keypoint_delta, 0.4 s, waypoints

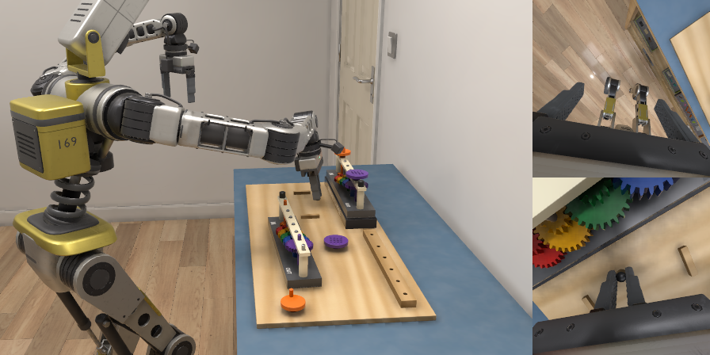R 136 568 1482, 17 98 -3, -22 1 -97, 15. L -267 320 1671, 0 100 0, 70 0 -71, 110. Base. Camera 610, 0 33 94, 100 1 0

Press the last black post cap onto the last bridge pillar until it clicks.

R478450349494500489505499516 L500500500 B500500500
